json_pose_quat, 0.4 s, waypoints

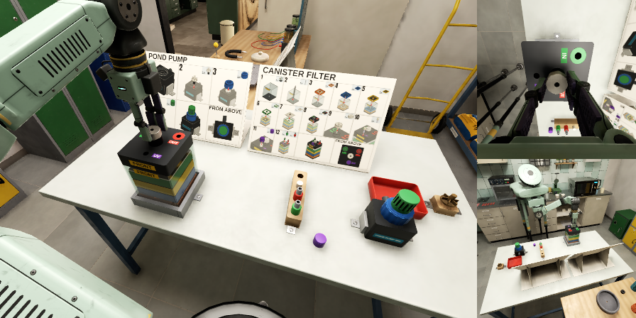R 678 207 241, 0 0 -100, 95 -30 0, 35. Base. Head 0 44. Camera 239 0 557, 72 0 -69, 0 -100 0
{"arm": {"position": [0.678, 0.207, 0.241], "rotation": [0.000, -0.806, -0.593, -0.001], "gripper": 0.035}, "base": [0.000, 0.000, 0.000], "head": [0.000, 0.759]}

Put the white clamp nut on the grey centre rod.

{"arm": {"position": [0.677, 0.207, 0.242], "rotation": [0.000, -0.835, -0.550, -0.001], "gripper": 0.000}}
